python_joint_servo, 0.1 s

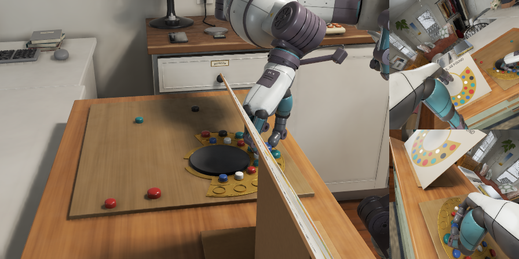R joints 130 18 -87 117 61 -76 67, 616 202 41, 0 0 -100, 81 58 0, 5, tips 24 39 134, 27 72 136, 9 56 78. L joints 42 87 45 115 94 -103 24, 508 528 321, 0 0 -100, -100 0 0, 119, tips 21 14 152, 30 -130 154, 6 -130 154. Torso joints 267. Base. Camera 859 1009 479, -11 -90 -43, -99 13 -2
right.servo_j([2.277, 0.312, -1.523, 2.034, 1.068, -1.323, 1.167])
right.gripper.move(0.005)
right.move_thumb(0.024, 0.039, 0.134)
right.move_index(0.027, 0.072, 0.136)
right.move_middle(0.009, 0.056, 0.078)
left.servo_j([0.729, 1.524, 0.787, 2.013, 1.632, -1.795, 0.419])
left.gripper.move(0.119)
left.move_thumb(0.021, 0.014, 0.152)
left.move_index(0.030, -0.130, 0.154)
left.move_middle(0.006, -0.130, 0.154)
torso.move(0.267)
base.move(0.000, 0.000, 0.000)

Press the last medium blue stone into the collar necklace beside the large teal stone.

right.servo_j([2.278, 0.266, -1.533, 2.033, 1.053, -1.340, 1.218])
right.gripper.move(0.000)
right.move_thumb(0.024, 0.044, 0.131)
right.move_index(0.028, 0.066, 0.133)
left.servo_j([0.729, 1.526, 0.787, 2.013, 1.634, -1.793, 0.421])
